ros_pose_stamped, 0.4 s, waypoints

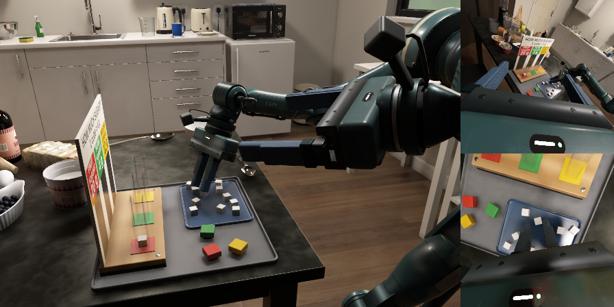R 571 -224 60, 36 26 -89, 58 -81 0, 23. L 481 116 316, 74 -63 -22, -60 -77 20, 110. Base. Camera 572 501 454, -9 -91 -40, -99 10 -2
right_pose: {position: {x: 0.5712, y: -0.2238, z: 0.0598}, orientation: {x: -0.927, y: -0.297, z: -0.219, w: 0.071}}
right_gripper: {position: 0.0234}
left_pose: {position: {x: 0.4809, y: 0.1158, z: 0.3162}, orientation: {x: 0.758, y: -0.193, z: 0.559, w: 0.274}}
left_gripper: {position: 0.1100}
base: {forward: 0.0000, left: 0.0000, turn_left: 0.000}

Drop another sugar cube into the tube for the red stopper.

right_pose: {position: {x: 0.5830, y: -0.2164, z: 0.0276}, orientation: {x: -0.922, y: -0.313, z: -0.215, w: 0.072}}
left_pose: {position: {x: 0.4809, y: 0.1160, z: 0.3163}, orientation: {x: 0.758, y: -0.193, z: 0.560, w: 0.274}}
